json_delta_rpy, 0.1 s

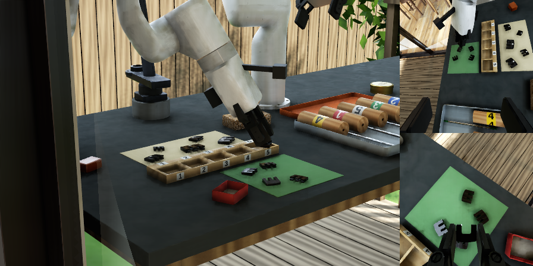R 530 -6 898, 34 38 -86, 73 -69 -1, 29. L 384 238 1084, 37 -59 -71, -93 -22 -31, 89. Camera 1568 -692 1270, -84 45 -29, 47 88 -1

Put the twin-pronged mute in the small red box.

{"right": {"position": {"x": 7.7, "y": -21.3, "z": -0.8}, "rotation": {"roll": -0.6, "pitch": 0.4, "yaw": -2.7}, "grip": 0.00}, "left": {"position": {"x": 0.0, "y": 0.1, "z": 0.0}}}
